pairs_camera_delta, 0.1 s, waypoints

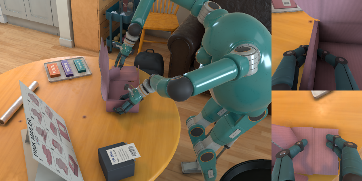R -99 -131 1699, -40 82 41, -7 -47 88, 50, tips 0 -34 146, 12 33 147, -12 34 147. L -92 84 1454, -79 53 32, -10 -61 78, 4, tips 0 7 142, 12 -14 144, -12 -13 146. Base. Camera 970, 4 -80 -60

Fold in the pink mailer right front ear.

R: position x=+16 y=+39 z=-42 rotation rx=-1.5 ry=+8.8 rz=+7.7 grip=+1 thumb thumb_x=+0 thumb_y=+1 thumb_z=+0 index index_x=+0 index_y=+0 index_z=+0 middle middle_x=+0 middle_y=+0 middle_z=+0 | L: position x=-3 y=+18 z=+7 rotation rx=+0.2 ry=-0.2 rz=+0.3 grip=-4 thumb thumb_x=+0 thumb_y=-10 thumb_z=-4 index index_x=+0 index_y=+8 index_z=-2 middle middle_x=+0 middle_y=+14 middle_z=-5 | base forward=+0 left=+0 turn_left=+0.0
